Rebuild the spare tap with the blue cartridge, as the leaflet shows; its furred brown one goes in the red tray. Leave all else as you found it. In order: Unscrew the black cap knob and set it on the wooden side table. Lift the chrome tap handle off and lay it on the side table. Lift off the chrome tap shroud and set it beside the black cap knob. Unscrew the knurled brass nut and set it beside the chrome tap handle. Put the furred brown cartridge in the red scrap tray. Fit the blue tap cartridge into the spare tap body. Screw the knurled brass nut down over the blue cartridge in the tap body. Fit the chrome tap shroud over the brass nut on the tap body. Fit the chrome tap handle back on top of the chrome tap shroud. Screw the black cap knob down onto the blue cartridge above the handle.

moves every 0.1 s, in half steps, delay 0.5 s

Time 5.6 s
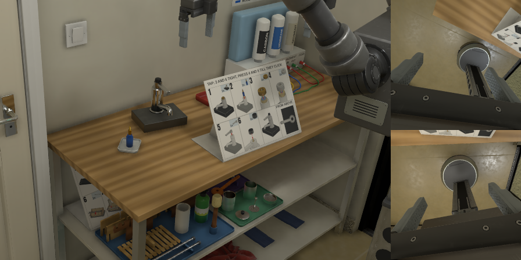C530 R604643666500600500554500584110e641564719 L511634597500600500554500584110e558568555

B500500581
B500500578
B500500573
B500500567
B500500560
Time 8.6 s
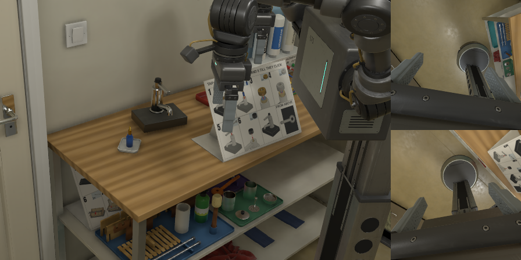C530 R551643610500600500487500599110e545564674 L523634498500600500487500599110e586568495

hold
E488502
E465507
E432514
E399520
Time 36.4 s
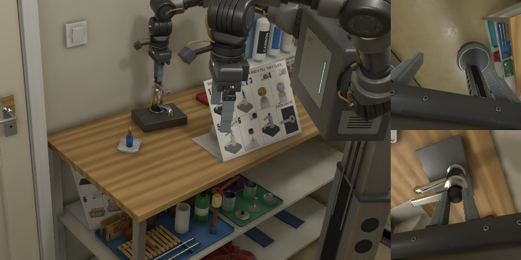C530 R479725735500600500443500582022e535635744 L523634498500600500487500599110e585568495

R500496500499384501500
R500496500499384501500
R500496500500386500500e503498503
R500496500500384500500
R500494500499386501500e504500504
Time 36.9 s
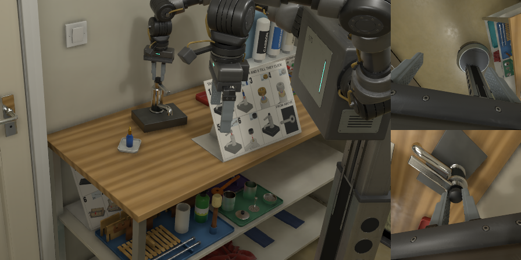C530 R479725735500600500400500495022e535632743 L523634498500600500487500599110e585568495

R500494500499386501500
R500494500499386501500e503500503
R500494500499386501500
R500494500499386501500e503500503
R500494500499384501500
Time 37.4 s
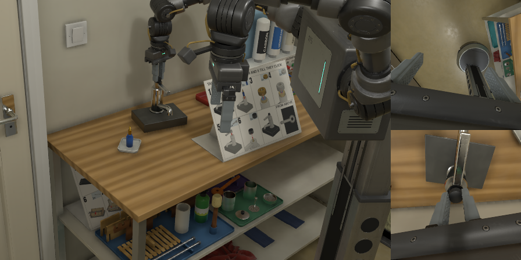C530 R479725735501600500454501411022e534631742 L523634498500600500487500599110e585568495

R500494500500384500500e501500501
R500492500500386500500
R500492500500386500500e503500503
R500492500500386500500e500496500
R501492501500392500500
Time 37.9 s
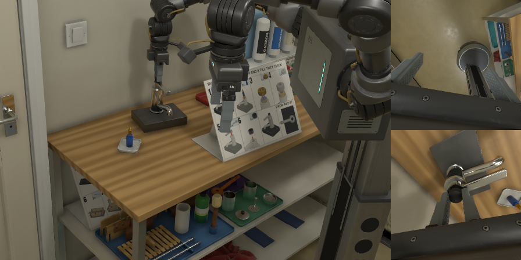C530 R479725735500600500552500414022e535630742 L523634498500600500487500599110e585568495

R503496500500430500500
hold
R500500500
hold
R500496500
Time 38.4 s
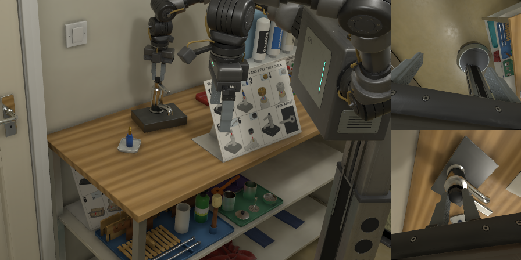C530 R479724735500600500600500500022e535629743 L523634498500600500487500599110e585568495

R500474500
R503454500500502500500
R516452502500512500500
R535468508499524499500
R556498524499540499500
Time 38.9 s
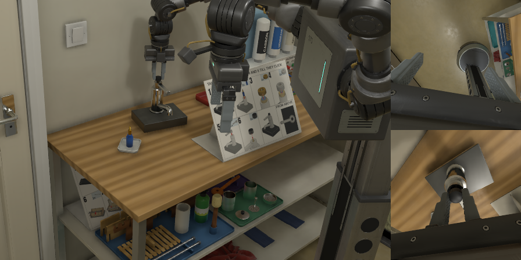C530 R479724736500600500598500520022e535629742 L523634498500600500487500599110e585568495

R574524543500556500500
R576546560500564500500
R568556571500566500500
R553566576500568500500
R538572577500568500500
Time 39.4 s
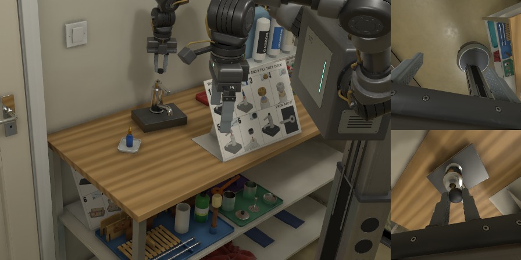C530 R483715736500600500600500509022e542626749 L523634498500600500487500599110e585568495

R522582573500568500500
R511592567500570500500
R502598551501568501500
R498602535501564501500
R497594517501550501500
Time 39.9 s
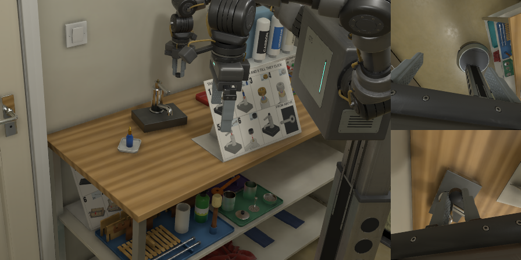C530 R500729753500600500588500452022e556635760 L523634498500600500487500599110e585568495

R497578506501532501500
R497560500501514501500
R499548499
R500534497500500500500
R501524499
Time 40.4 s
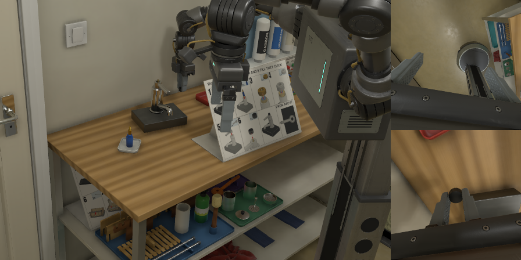C530 R502754767500600499545499411022e551649756 L523634498500600500487500599110e585568495

hold
hold
R500502500
hold
R500502500500500500522
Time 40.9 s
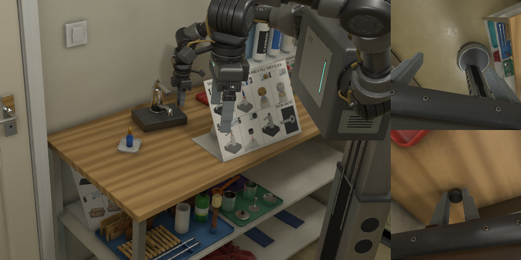C530 R502767767500600500535500407022e547657752 L523634498500600500487500599110e585568495

hold
hold
hold
R500494500
R500474500
R500448500500504500508
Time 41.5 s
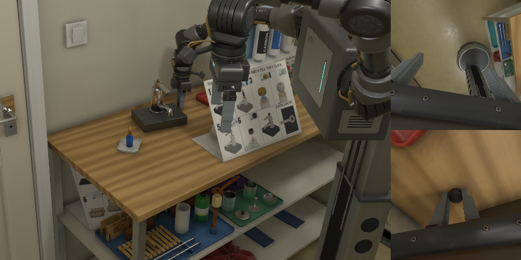C530 R502768767500600500536500407032e547657752 L523634498500600500487500599110e585568495

R501424499500520500500
R502406496500538500500
R502396490500552500500
R503390483500560500500
R502394470499562499500
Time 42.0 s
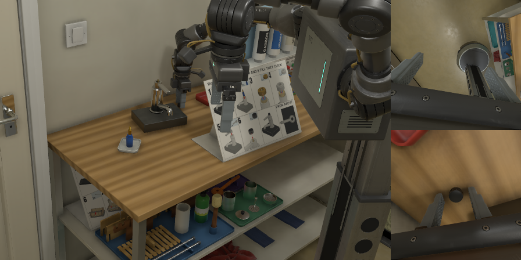C530 R502763767500600500535500406046e549654754 L523634498500600500487500599110e585568495

R500398456499564499500
R489410439500564497500
R478426425500564497500e478462485
R458444413499564499500e454456472
R441462412500562500500e437456458
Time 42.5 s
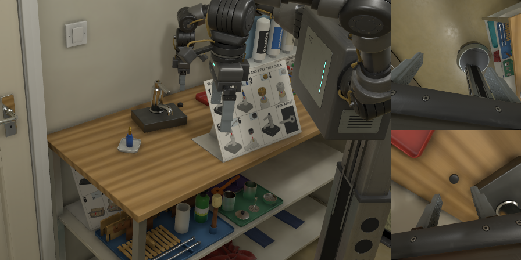C530 R502739765499600500496500400052e558642761 L523634498500600500487500599110e585568495

R428478422501560499500e421470443
R421490437501560499500e418488437
R429506460499550499500e432498443
R447518479497536500500e452508455
R469512494499520501500e475512477
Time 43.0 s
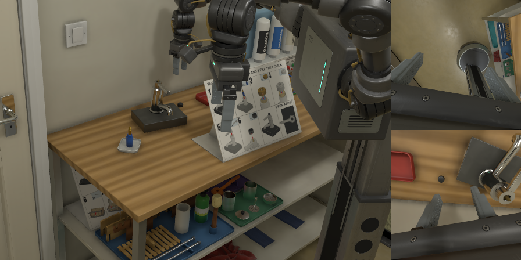C530 R496720747499600500443499418052e551632757 L523634498500600500487500599110e585568495

Re493504493
hold
hold
R500512500
R500526500
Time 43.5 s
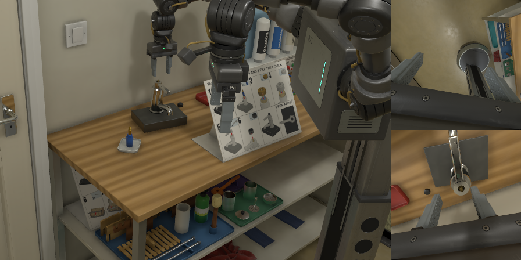C530 R479720735500600500414500450052e536632744 L523635498500600500487500599110e585569496

R500534500501500499500
R500528500
R500524500
R501520501
R500516500
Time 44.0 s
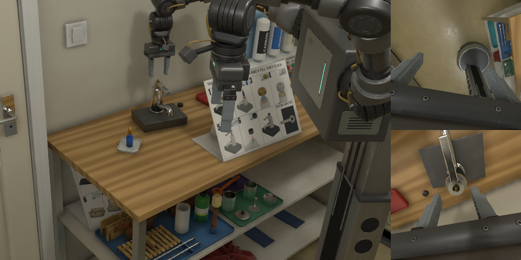C530 R479722735500600499413500451052e536633744 L523634498500600500487500599110e585569496

R500514500
R500508500
R500506500
hold
R501500501500500500460
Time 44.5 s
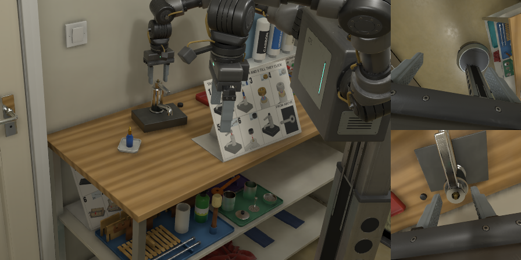C530 R479728736500600500413500451052e535636743 L523634498500600500487500599110e585569496

R501498501500500500460
R500498500500500500460
R500500500500500500460
R500500500500500500465
hold
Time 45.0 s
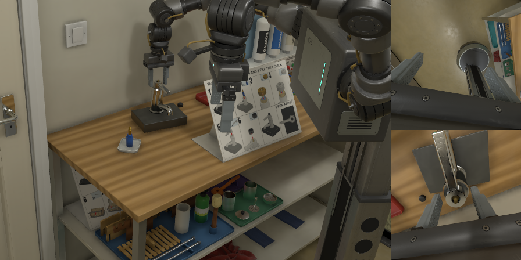C530 R479730735500600500413500451052e534637743 L523634498500600500487500599110e585569496

hold
hold
R501474499
R501448499
R501426499
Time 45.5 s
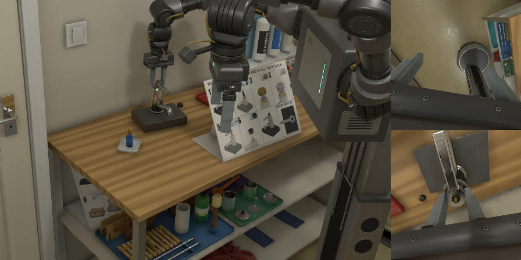C530 R479730736500600500413500451031e534637743 L523634498500600500487500599110e585569496

R504430496501500501500e507460504
R515448481501502501500e515458510
R528476462501506501500
R538510439504510502500
R534528417504510502500
R525544404506510500500
R514552401506512503500
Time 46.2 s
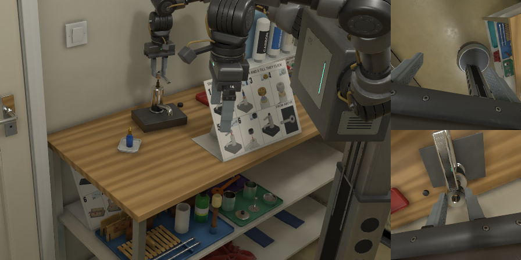C530 R479716735499600501413500451031e537628745 L523634498500600500487500599110e585568495

R499562404506512503500
R488570409506512503500e444534435
R478578422506512503500e441538426
R473586434506512503500e452556427
R474596453506510503500
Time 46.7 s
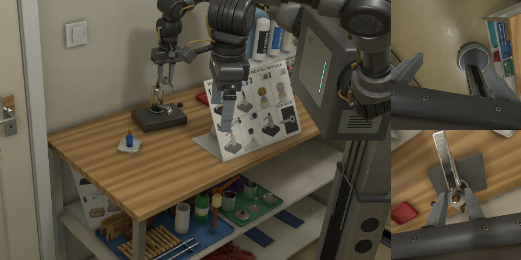C530 R487722716498600505409500459031e534632742 L523634498500600500487500599110e585568495

R481600471506510503500
R489590488504508502500
R496576496501506501500
R499558501501502501500
R500546503
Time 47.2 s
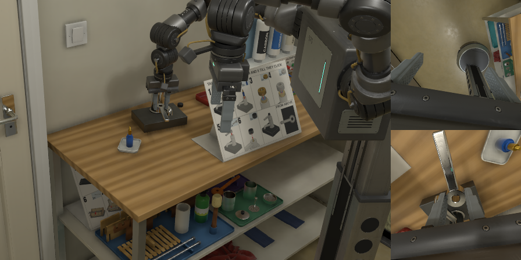C530 R482742695497599511405500469031e520645724 L523634498500600500487500599110e585568495

R500534500
R500522500
R500510500
hold
hold
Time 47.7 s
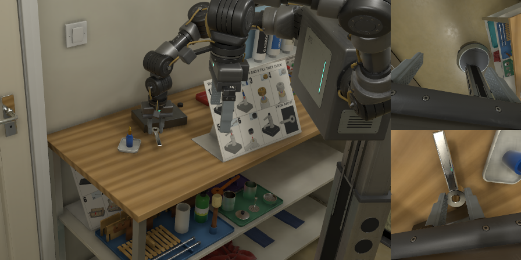C530 R480763693497599514403500474031e518658715 L523634498500600500487500599110e585568495

R501502501500500500521
hold
hold
hold
hold
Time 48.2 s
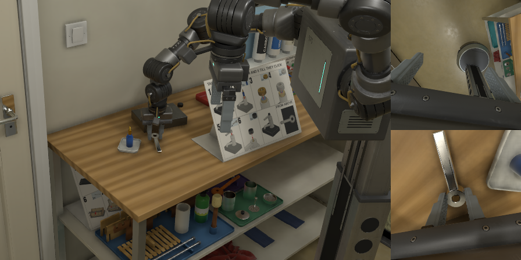C530 R480766693496599514403500474031e518660715 L523634498500600500487500599110e585568495

hold
R500486500
R500462500
R499434501500506500516
R496414504497518500500e501444524
R488406511494530500500e504440524
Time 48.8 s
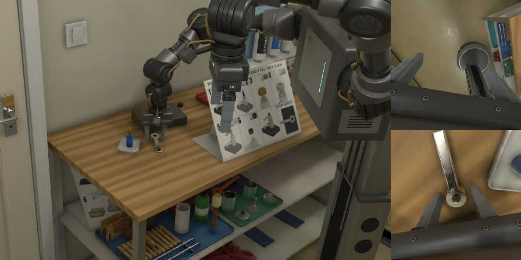C530 R480767693496599514403500474052e518660715 L523634498500600500487500599110e585568495

R480402525493536498500
R474404539493538498500
R472414557493540498500e511444529
R473424573494540500500e515444527
R478432582494538500500e519456532
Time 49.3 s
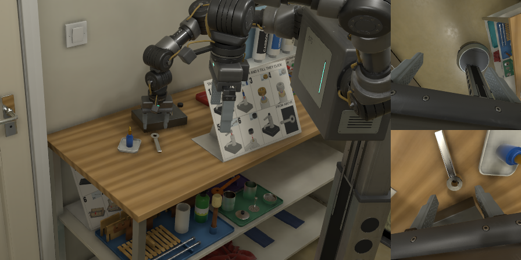C530 R479750694497599513401499485068e519649720 L523634498500600500487500599110e585568495

R489436590494538500500e526456539
R502446592494538503500e533466546
R512454594494538503500e540472550
R523466588494536503500e545488556
R529484574496532501500e543498551
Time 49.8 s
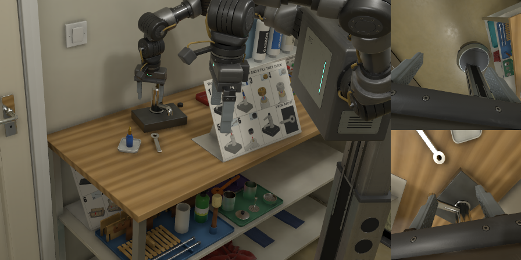C530 R472728709501600506402500520068e523635728 L523634498500600500487500599110e585568495

R526506550499524501500
R521518527499516501500
R508512509
R501504501500502500500
hold
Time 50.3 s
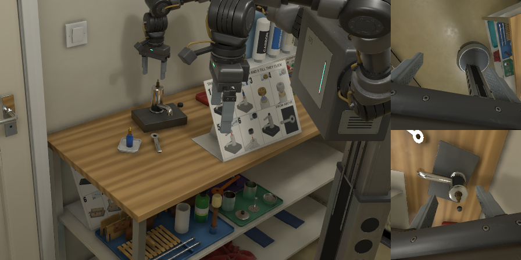C530 R476717732500600501414500551068e533630741 L523634498500600500487500599110e585568495

hold
R500516500
R500532500
R501542501
R500542500
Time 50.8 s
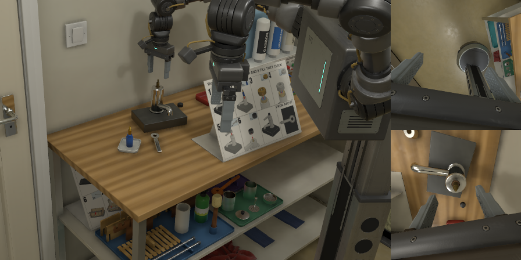C530 R479720735500600500418500557068e536631744 L523634498500600500487500599110e585568495

R500538500
R500532500
R500528500
R500524500
R501520499
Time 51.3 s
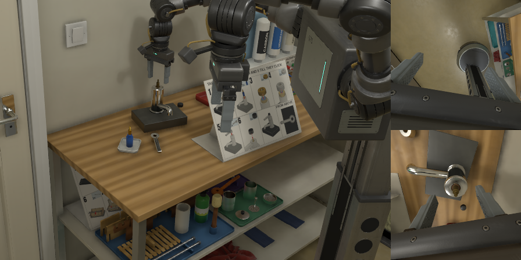C530 R479728736500600500418500557068e535636743 L523634498500600500487500599110e585568495

R501516499
R500510500
R500506500
hold
hold
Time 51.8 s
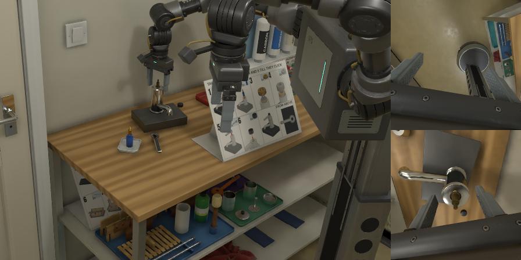C530 R479735736500600500418500557068e534640742 L523634498500600500487500599110e585568495

R501500501500500500460
R501500501500500500460
R500500500500500500460
R500500500500500500460
R500500500500500500490
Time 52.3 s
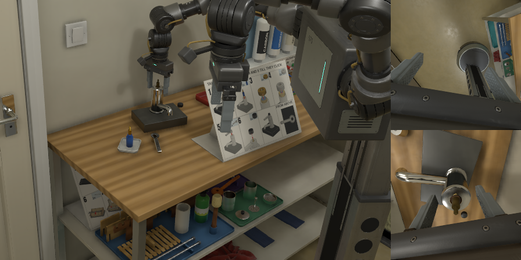C530 R479736735500600500418500557068e534641742 L523634498500600500487500599110e585568495

R500500500500500500490
R500500500500500500490
hold
hold
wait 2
R500474500
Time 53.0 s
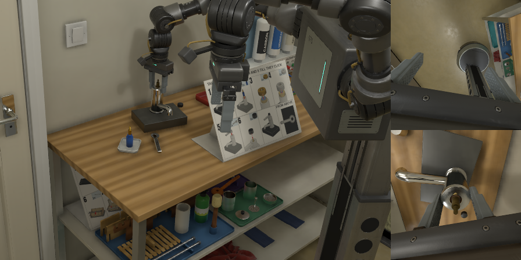C530 R479737736500600500418500557048e534641742 L523634498500600500487500599110e585568495

R500450500
R501428499
R501422499
R503424500500504500500e508458506
R508432503500508500500e513456507
R528458515501516499500e525468520
R553484527501524499500e546488539
R576510536499532499500e562506554
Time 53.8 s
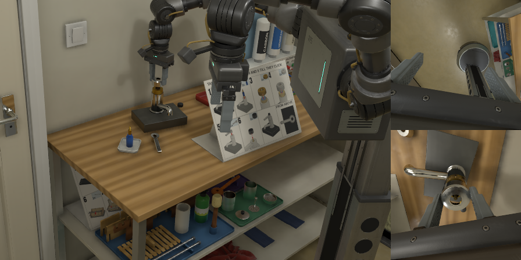C530 R479724736500600500418500557048e536634744 L523634498500600500487500599110e585568495

R591528543497538500500e579520563
R594540546500540500500
R591552543500542500500
R583564537500542500500
R573576533500542500500
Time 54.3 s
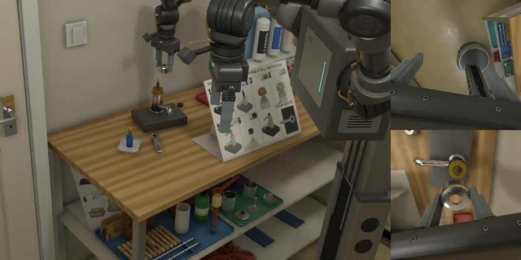C530 R489715740500600501428500570048e545629752 L523634498500600500487500599110e585568495

R556590527500542500500
R541598519500540500500
R527606513500540500500
R514604506499538501500
R506588503499528501500
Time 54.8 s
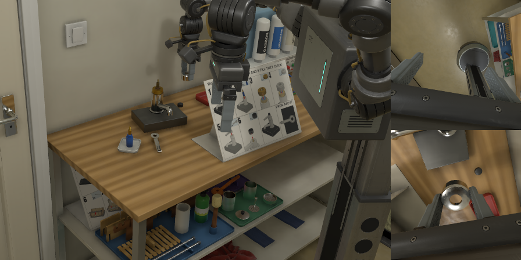C530 R511730750500600500459500591048e565637764 L523634498500600500487500599110e585568495

R501572501501518501500
R500556500
R500544500
R499530499499500501500
R500522500
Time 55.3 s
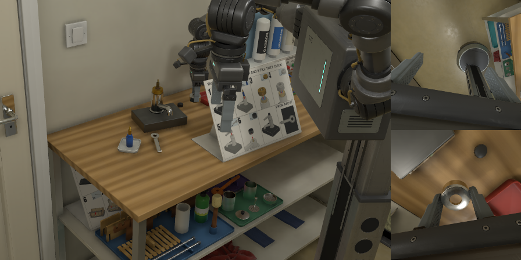C530 R517756754501600500492500600048e563646763 L523634498500600500487500599110e585568495

hold
hold
hold
R501500499500500500520
hold
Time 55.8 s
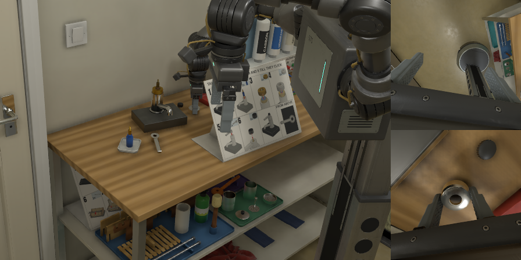C530 R517767754500600500495500600048e559651760 L523634498500600500487500599110e585568495

R500500500
hold
R500496500
R500476500
R499452499500500500492
R499424496
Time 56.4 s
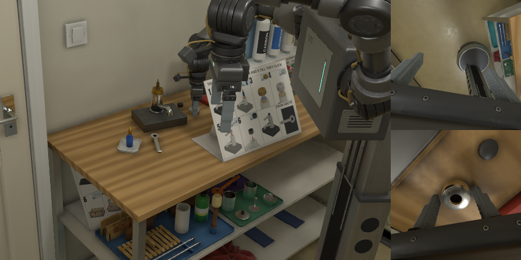C530 R517767754500600500495500600068e559651760 L523634498500600500487500599110e585568495

R499410493
R495400486
R488398476
R474404461e493468498 Le500502500
R460412450
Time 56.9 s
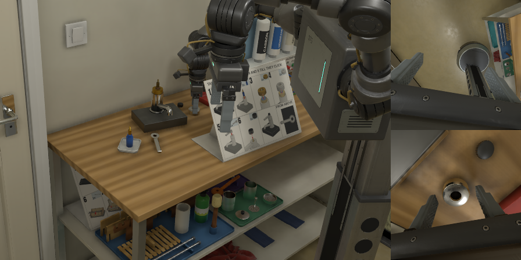C530 R517761754500600500495500600066e562647763 L523634498500600500487500599110e585568495

R445426445
R432436443500508497500
R418448449501534499500
R409458460500560500500e418468446
R403468474500570500500e418468440
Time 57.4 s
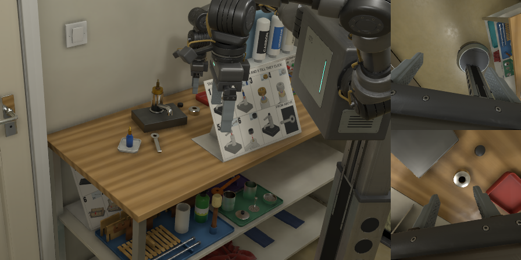C530 R513735747499600500495500600060e565639764 L523634498500600500487500599110e585568495

R407476489500568500500e425480439
R424492501500558500500
R445504509501542501500
R472506508501522501500
R491504503
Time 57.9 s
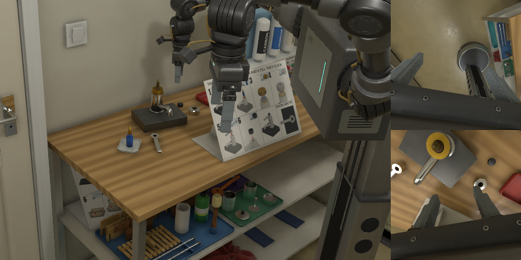C530 R494721735500600500524500597060e546632753 L523634498500600500487500599110e585568495

hold
R501498499500500500500
hold
R500500500
R499504501500502500500
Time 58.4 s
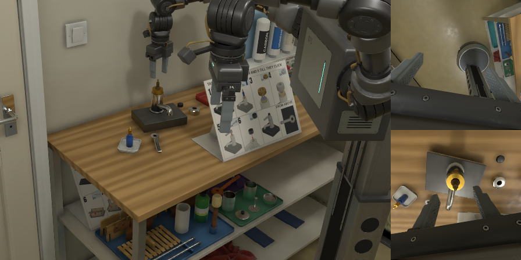C530 R479720735500600500559500581060e536633744 L523634498500600500487500599110e585569495

R501518501500514500500
R501532501500528500500
R501542501500536500500
R499542499500534503500
R499538499500522503500
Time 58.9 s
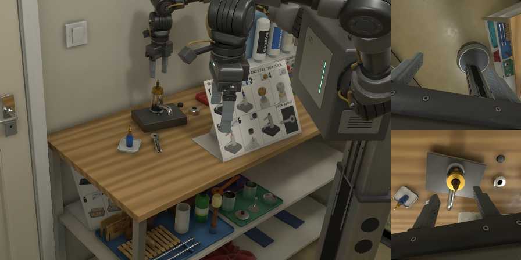C530 R479720735500600500559500581060e536633744 L523634498500600500487500599110e585569495

R501536501500508500500
R500530500
R501526499
R500520500
R500516500
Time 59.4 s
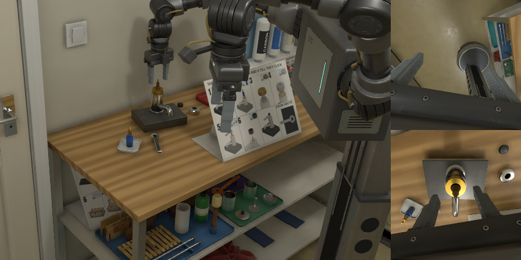C530 R479729735500600500577500564060e535639744 L523634498500600500487500599110e585569495

R500510500
R500506500
R500502500
hold
R500500500500500500460
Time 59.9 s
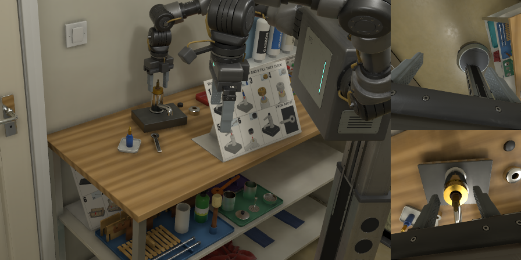C530 R479736736500600500578500563060e534642742 L523634498500600500487500599110e585569495

R500500500500500500460
R500500500500500500460
R500500500500500500460
R500500500500500500460
hold
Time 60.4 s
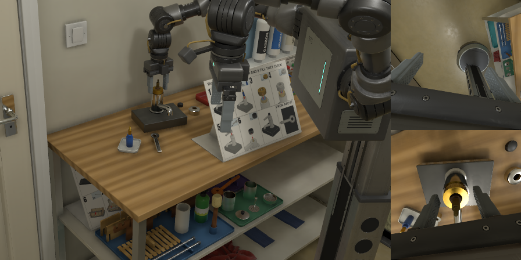C530 R479737736500600500578500563060e534643742 L523634498500600500487500599110e585569495

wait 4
R500500500500456500500e497488497
R500498500500410500500
R501498499500386500500
R501498499500384500500
R503498500500386500500
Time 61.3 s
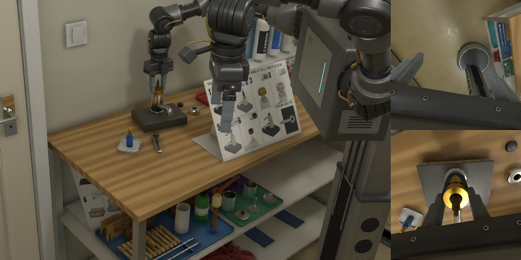C530 R479737735500600500578500563040e534643742 L523634498500600500487500599110e585569495

R501498501500388500500
R501498501500388500500e499498501
R501498501500386500500
R501498501500386500500e500500503
R501498501500386500500
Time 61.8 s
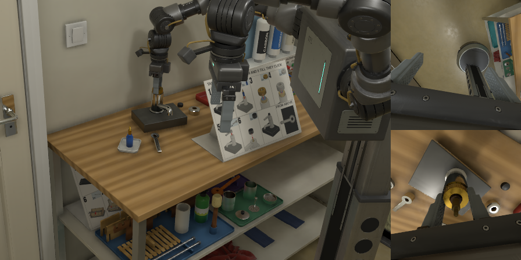C530 R478737735500600500498500600040e533639741 L523634498500600500487500599110e585569495

R501498501500388500500e501502501
R501498501500386500500
R500498503500386500500e500500500
R500498503500386500500
R500498503500386500500e499500501
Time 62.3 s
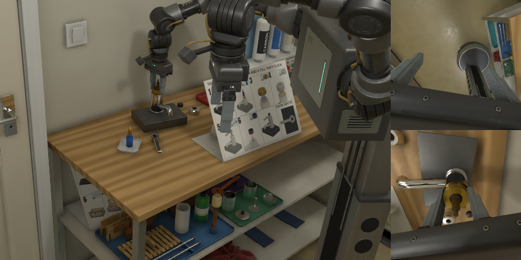C530 R479737735500600500414500551040e533639741 L523634498500600500487500599110e585568495

R500498503500388500500
R500498503500386500500e499500501
R499498501500388500500e499506501
R499498501500388500500
R499498501500386500500e497498500
